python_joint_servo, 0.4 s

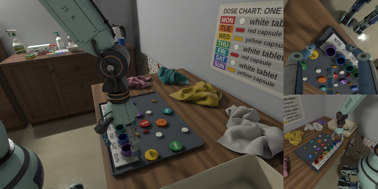R joints 27 12 128 9 31 -124, 303 -167 861, 0 0 -100, 0 100 0, 91, tips 0 -55 151, 46 27 151, -46 27 151. Torso joints 209. Camera 157 -511 1220, 47 74 -48, 83 -56 -6
arm.servo_j([0.475, 0.204, 2.237, 0.155, 0.550, -2.172])
arm.gripper.move(0.091)
arm.move_thumb(0.000, -0.055, 0.151)
arm.move_index(0.046, 0.027, 0.151)
arm.move_middle(-0.046, 0.027, 0.151)
torso.move(0.209)

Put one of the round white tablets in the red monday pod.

arm.gripper.move(0.142)
arm.move_thumb(0.000, -0.083, 0.146)
arm.move_index(0.071, 0.041, 0.146)
arm.move_middle(-0.071, 0.041, 0.146)
